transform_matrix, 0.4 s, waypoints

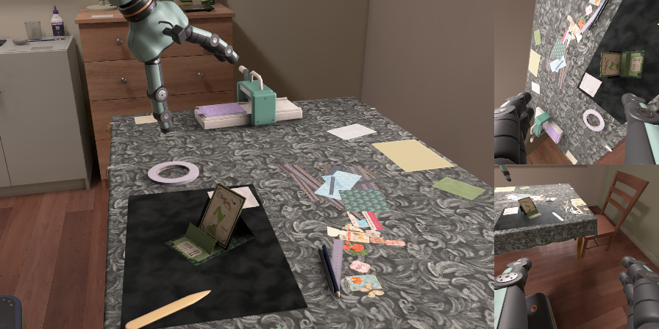R 474 17 237, 38 66 -65, 87 -50 -1, 152, tips 0 -92 177, 15 90 178, -15 90 178. L 361 685 297, -18 53 -83, 29 -78 -56, 152, tips 0 93 177, 15 -90 178, -15 -91 178. Camera 1233 421 549, -84 35 -41, 39 92 -1
right matrix: 0.331 0.865 0.377 0.474 0.557 -0.502 0.662 0.017 0.762 -0.009 -0.648 0.237; gripper: 0.152; thumb: 0.000 -0.092 0.177; index: 0.015 0.090 0.178; middle: -0.015 0.090 0.178
left matrix: 0.939 0.294 -0.179 0.361 0.344 -0.775 0.530 0.685 0.017 -0.559 -0.829 0.297; gripper: 0.152; thumb: 0.000 0.093 0.177; index: 0.015 -0.090 0.178; middle: -0.015 -0.091 0.178

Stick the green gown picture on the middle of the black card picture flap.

done
